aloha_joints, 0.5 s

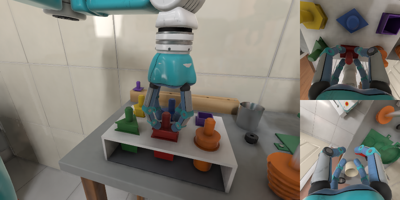R joints 95 60 -72 113 105 -90 64, 411 -178 228, 1 1 -100, 99 16 1, 32, tips 0 -23 123, 23 0 123, 0 23 123, -23 0 123. L joints 75 62 -72 130 -92 85 71, 338 206 103, -3 1 -100, 98 -22 -3, 33, tips 0 23 123, 23 0 123, 0 -24 123, -23 0 123. Torso joints 397. Base. Head 44 23. Camera 144 65 245, 66 64 -39, 70 -72 0
[1.307, 1.083, -1.263, 2.275, -1.614, 1.490, 1.239, 0.26, 0.000, 0.023, 0.123, 0.023, 0.000, 0.123, 0.000, -0.024, 0.123, -0.023, 0.000, 0.123, 1.666, 1.038, -1.265, 1.966, 1.829, -1.575, 1.124, 0.26, 0.000, -0.023, 0.123, 0.023, 0.000, 0.123, 0.000, 0.023, 0.123, -0.023, 0.000, 0.123, 0.397, 0.000, 0.000, 0.000, 0.773, 0.398]

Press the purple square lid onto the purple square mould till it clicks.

[1.392, 1.191, -1.210, 2.251, -1.470, 1.526, 1.276, 0.29, 0.000, 0.025, 0.123, 0.025, 0.000, 0.123, 0.000, -0.025, 0.123, -0.025, 0.000, 0.123, 1.670, 1.039, -1.262, 1.964, 1.833, -1.579, 1.124, 0.26, 0.000, -0.023, 0.123, 0.023, 0.000, 0.123, 0.000, 0.023, 0.123, -0.023, 0.000, 0.123, 0.395, 0.000, 0.000, 0.000, 0.771, 0.398]
